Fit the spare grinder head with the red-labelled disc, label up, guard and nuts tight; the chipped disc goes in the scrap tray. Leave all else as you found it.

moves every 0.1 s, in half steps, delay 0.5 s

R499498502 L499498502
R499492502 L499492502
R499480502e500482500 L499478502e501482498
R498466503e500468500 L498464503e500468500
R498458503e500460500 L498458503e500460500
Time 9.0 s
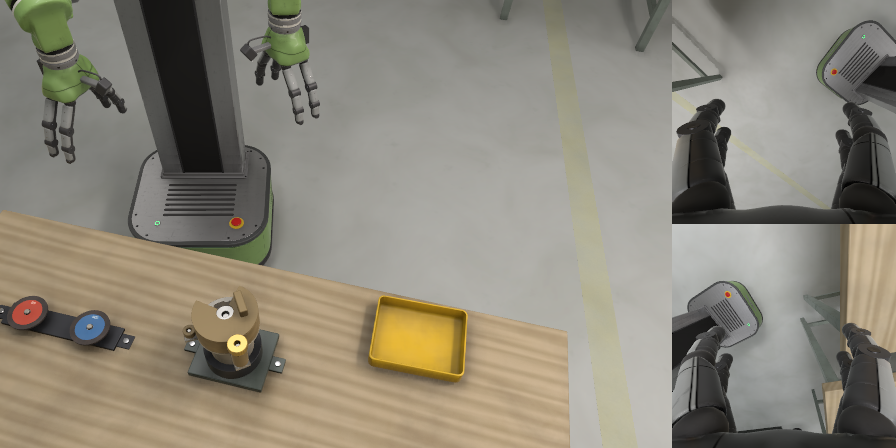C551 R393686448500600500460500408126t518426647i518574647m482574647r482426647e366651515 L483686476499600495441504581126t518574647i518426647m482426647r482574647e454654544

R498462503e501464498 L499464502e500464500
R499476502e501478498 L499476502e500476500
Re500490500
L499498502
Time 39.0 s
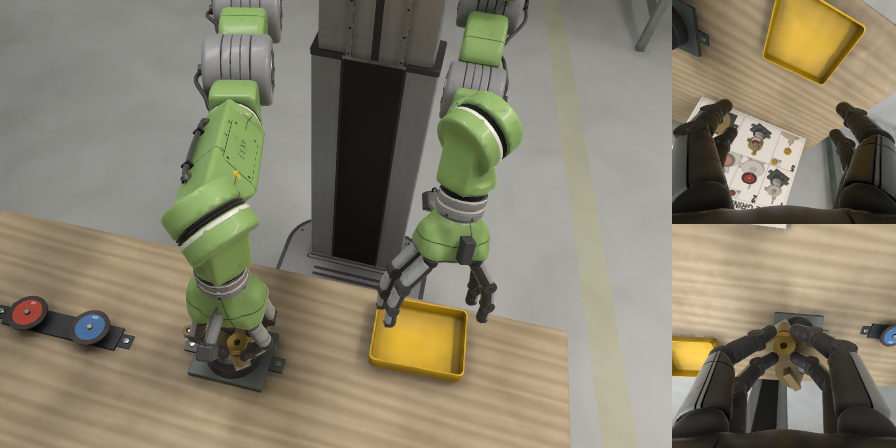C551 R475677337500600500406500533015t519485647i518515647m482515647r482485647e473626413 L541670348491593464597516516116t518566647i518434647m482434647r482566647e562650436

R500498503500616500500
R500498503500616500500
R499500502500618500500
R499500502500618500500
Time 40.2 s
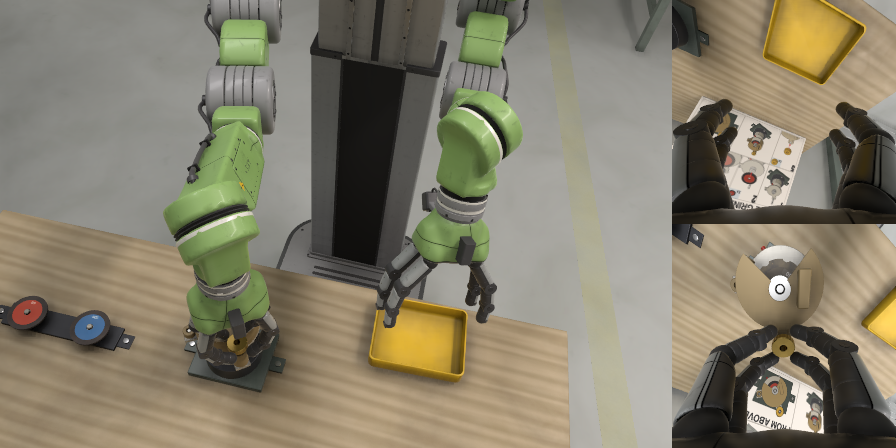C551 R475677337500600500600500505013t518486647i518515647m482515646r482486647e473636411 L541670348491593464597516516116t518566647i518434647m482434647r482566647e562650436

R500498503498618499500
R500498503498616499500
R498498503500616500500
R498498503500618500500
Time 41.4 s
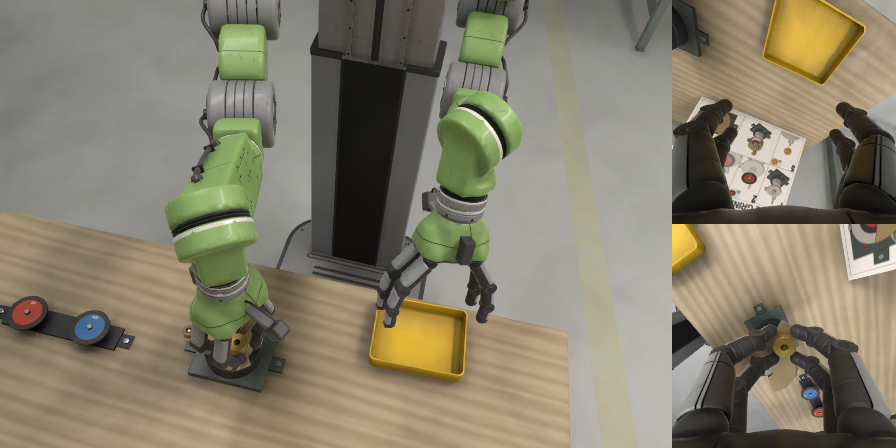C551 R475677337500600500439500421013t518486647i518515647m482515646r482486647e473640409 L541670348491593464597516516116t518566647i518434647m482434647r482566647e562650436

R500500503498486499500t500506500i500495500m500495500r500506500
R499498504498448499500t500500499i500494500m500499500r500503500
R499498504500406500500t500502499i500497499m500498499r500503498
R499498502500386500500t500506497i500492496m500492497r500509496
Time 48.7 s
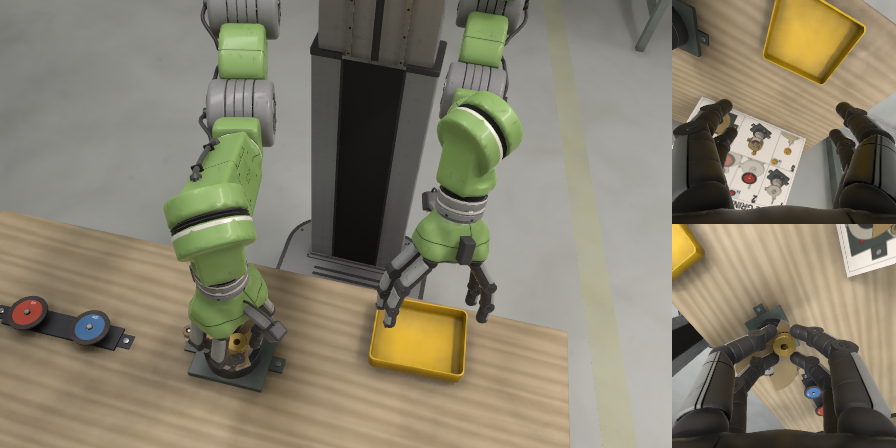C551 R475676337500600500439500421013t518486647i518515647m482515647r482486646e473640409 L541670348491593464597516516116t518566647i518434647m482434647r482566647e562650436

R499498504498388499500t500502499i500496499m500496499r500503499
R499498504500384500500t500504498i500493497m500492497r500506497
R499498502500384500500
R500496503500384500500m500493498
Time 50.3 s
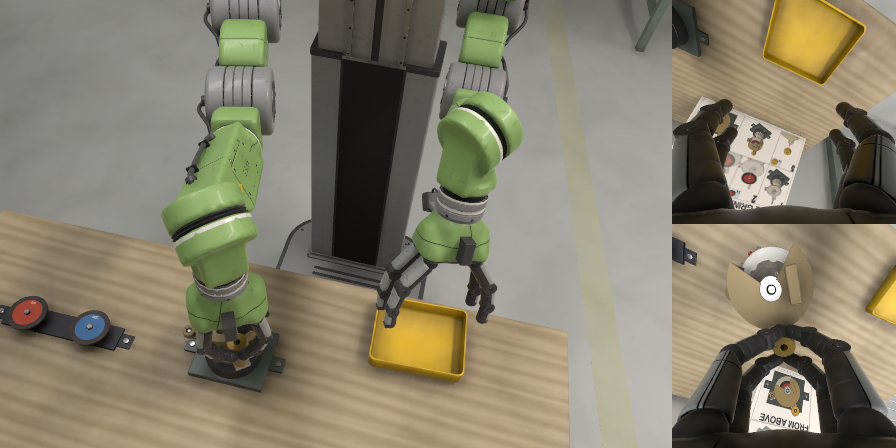C551 R475676337500600501586500552000t519495646i518508647m482506646r482492646e473634411 L541671348491593464597516516116t518566647i518434647m482434647r482566647e562650436

R500494503499384502500
R500494503498384499500
R500494503500384500500
R499498504500386500500
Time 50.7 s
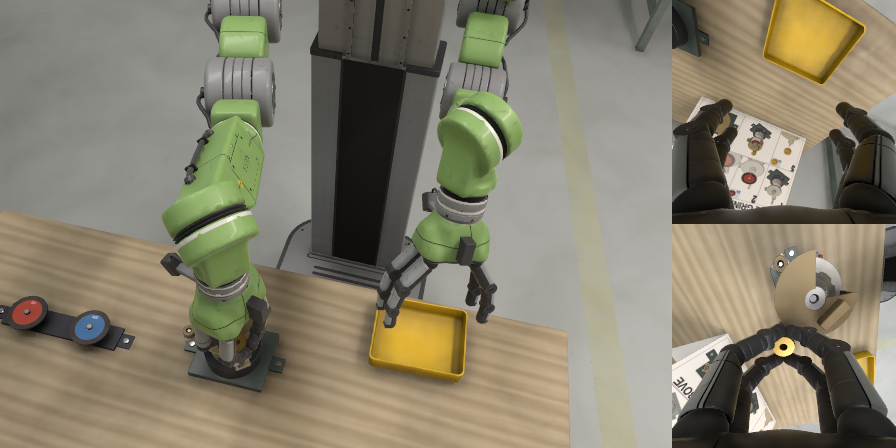C551 R475676337500600501526499596000t519495646i518508647m482506646r482492646e473631412 L541671348491593464597516516116t518566647i518434647m482434647r482566647e562650436

R500498503500398500500
R499498502500410500500
R499498502500416500500
R499498504498416499500
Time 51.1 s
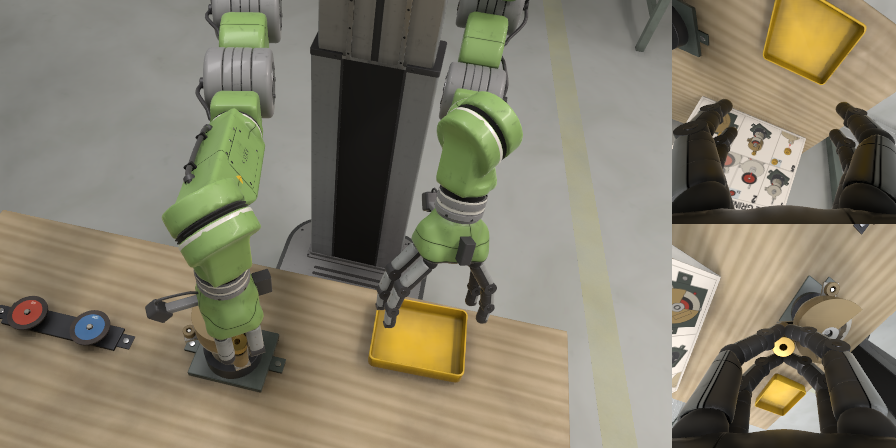C551 R475675337500600500443500582000t519495646i518508647m482506646r482492646e473627413 L541670348491593464597516516116t518566647i518434647m482434647r482566647e562650436

R499498504498416499500
R499496504500422500500
R500496503500452500500
hold
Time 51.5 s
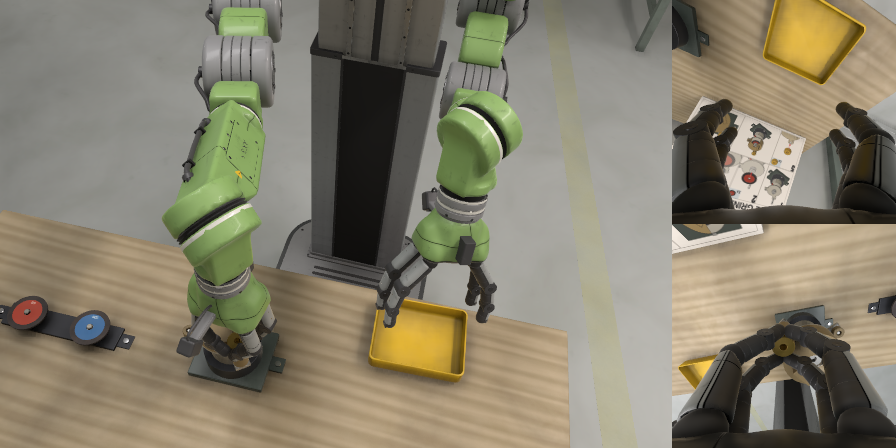C551 R475675337499600500402499522000t519495646i518508647m482506646r482492646e473624413 L541671348491593464597516516116t518566647i518434647m482434647r482566647e562650436

R499498502500498500500
hold
R499496504
R499484504
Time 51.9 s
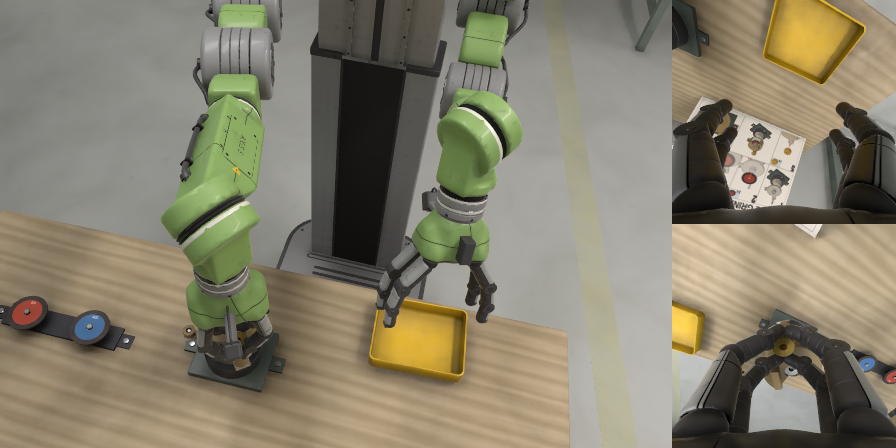C551 R475675337500600500407500463000t519495646i518508647m482506646r482492646e473621414 L541670348491593464597516516116t518566647i518434647m482434647r482566647e562650436

R499470504497504500500
R489460514490518500500
R476456527483534499500
R459458542472554496500i500493497r500506498
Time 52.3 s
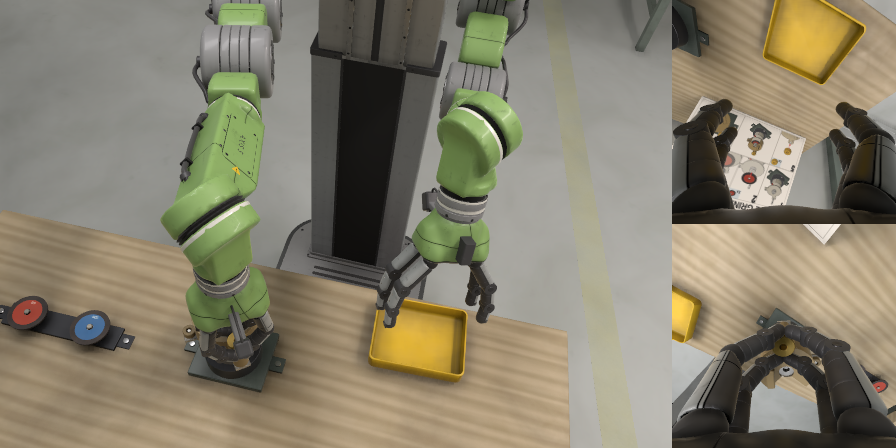C551 R475675337500600500407500462000t519495646i518508647m482506646r482492646e473621414 L541671348491593464597516516116t518566647i518434647m482434647r482566647e562650436

R448460553463572492500t499504498i500492497m500494497r500507498
R442476561463584486500t499505498i500491497m500493497r500508497
R436494565468590480500
R434522565475594473500e484566584 L489500501
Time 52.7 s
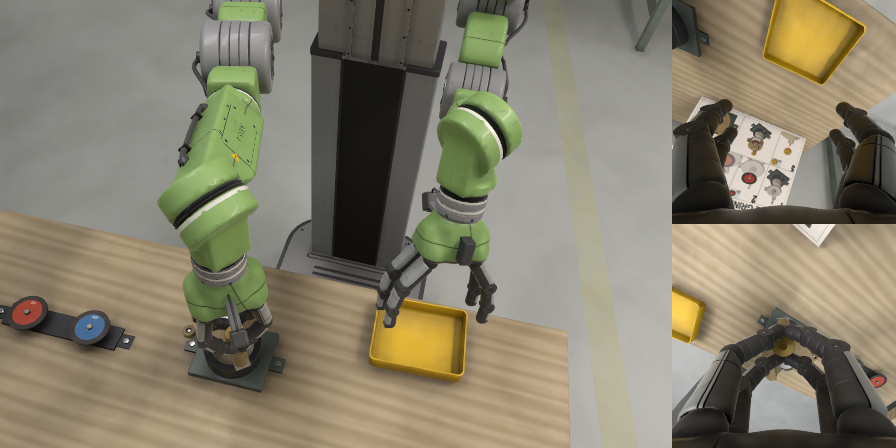C551 R474669338500600495404498471000t519495646i518508647m482506646r482492646e472622419 L541671347491593464597516516116t518566647i518434647m482434647r482566647e562650436

R433548562485596470500 L476500501499500502500e494494498
R433568562494596469500 L449498503501502506500
R433578562498594470500 L422496505501502508500
R435584560505592471500 L401496506501500508500
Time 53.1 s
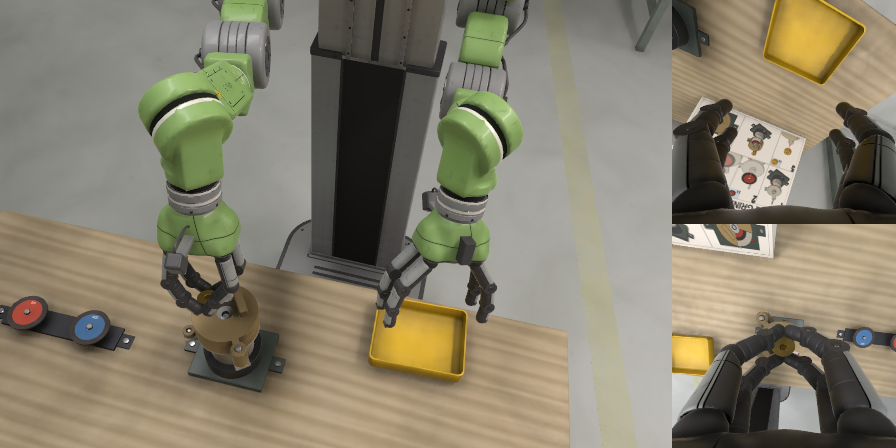C551 R463662349497595469403505525000t519495646i518507647m482506646r482492646e468638440 L541670348491593464597516516116t518566647i518434647m482434647r482566647e562650436

R435586560512592469500 L387496508503502510500
R437584557519590469500 L383496507503502512500
R440580554527586473500 L383496507501502511500
R449568546529578479500 L384496508501500506500
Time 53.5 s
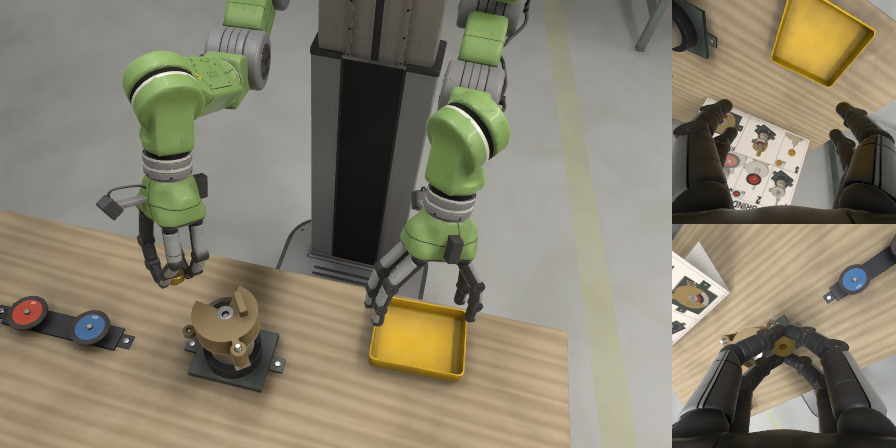C551 R448673362493592462446528579000t519494647i518507647m482506646r482493646e465650455 L532670348488593464597518516116t518566647i518434647m482434647r482566647e559649435

R456558539528566484500 L383496510500500497500
R468546531521548489500 L387496508498498486500
R478538521517534495500 L394494508497496475500
R489534511510518497500i500493497m500494498r500506498 L411494509495494473500
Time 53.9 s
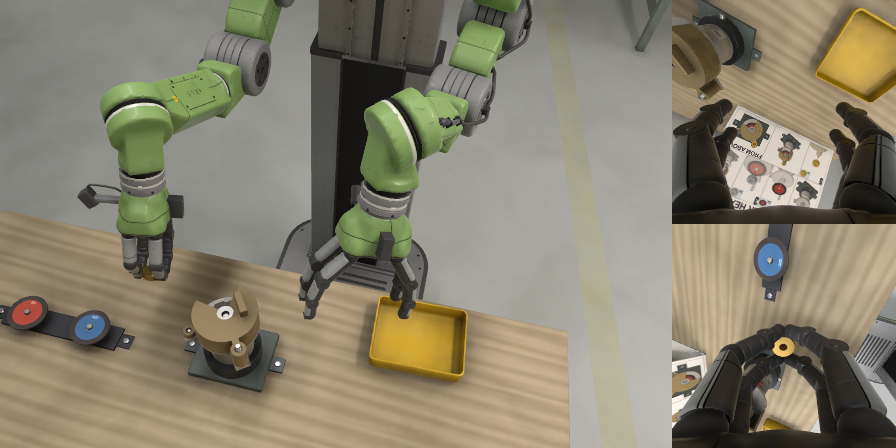C551 R434692375494597477515523596000t519494647i518507647m482506646r482493646e462655457 L508670349482592466596524516116t518566647i518434647m482434647r482566647e551649429

R497534508503508500500t499504498i500494497m500495498 L431496507496494476500e427452483
R502528504r500505498 L453496504496496482500e447460489
R504520501 L473494505496498489500
R504510501 L490498503498500496500
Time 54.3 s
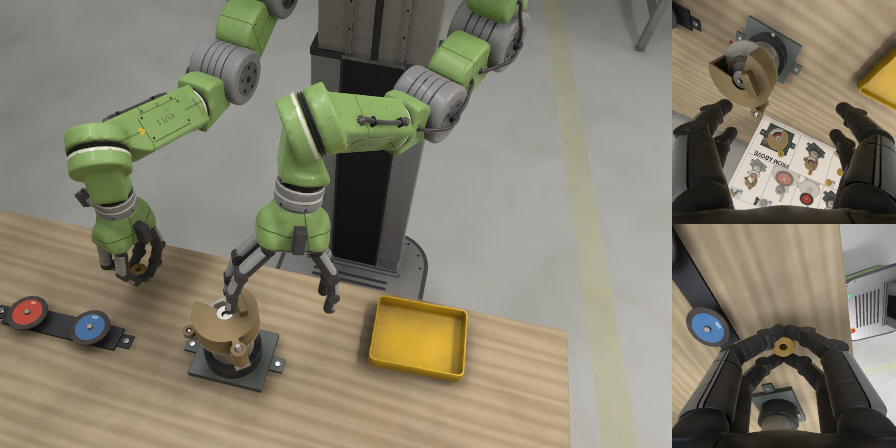C551 R425704383500600497557503582000t519494647i518507647m482506646r482493646e458656453 L483670350489593466597517517116t518566647i518434647m482434647r482566647e535642423

hold
L504498501500500500500
hold
hold
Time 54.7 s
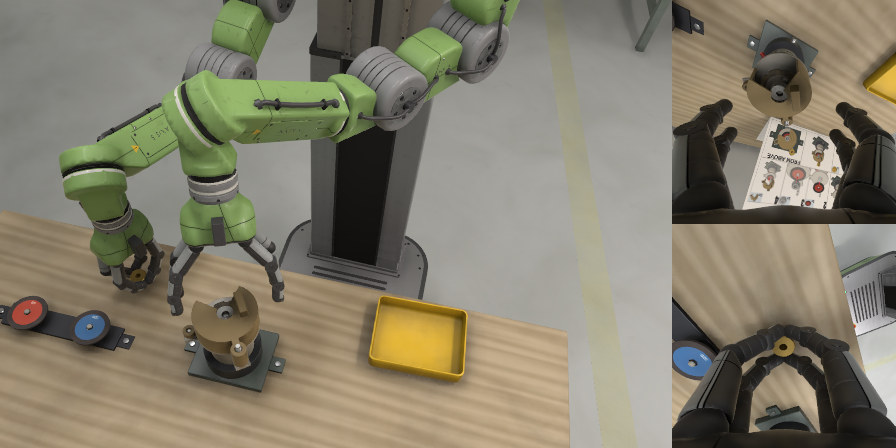C551 R424712384500600500562500579000t519494646i518507647m482506647r482492646e458658453 L469669351506593464598501521116t518566647i518434647m482434647r482566647e523634420

hold
hold
R504498501 L504498501
hold
